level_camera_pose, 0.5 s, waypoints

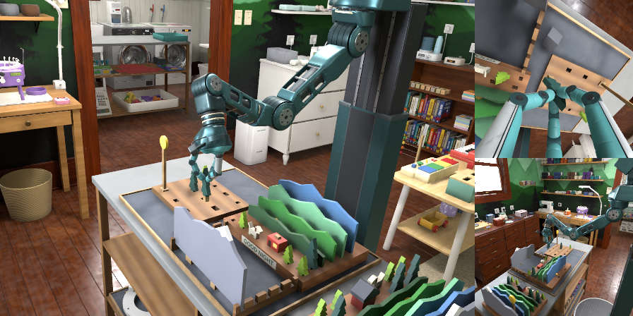R -50 484 1012, -10 99 13, -50 -16 85, 5, tips 0 -7 150, 13 7 152, -10 6 152. Base. Camera 645, 3 39 92, 100 -6 0
R487621503490599513450484585005t500500500i500500500m500500500 B500500500

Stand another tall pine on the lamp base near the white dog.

R513616487491599513451484586000t500508495i478489486m522489485
